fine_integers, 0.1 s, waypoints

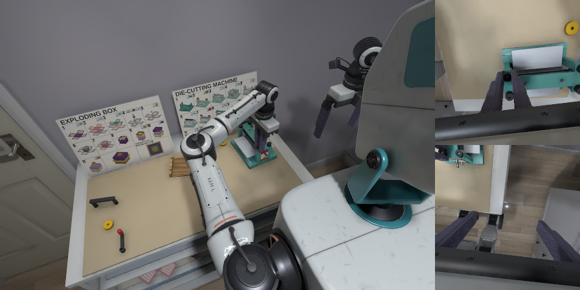R 379 -220 256, 0 0 -100, 2 -100 0, 128. L 503 -11 119, 0 0 -100, 99 17 0, 17. Base. Camera -36 302 784, 67 -17 -73, -31 -95 -6
37942,-22036,25638,-31385,-303,47,12800,50316,-1139,11920,20265,23955,2,1699,0,0,0

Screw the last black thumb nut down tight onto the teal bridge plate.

37980,-22038,25637,-31257,-304,109,12800,50470,-1091,11889,25462,18337,-12,0,0,-5,-2
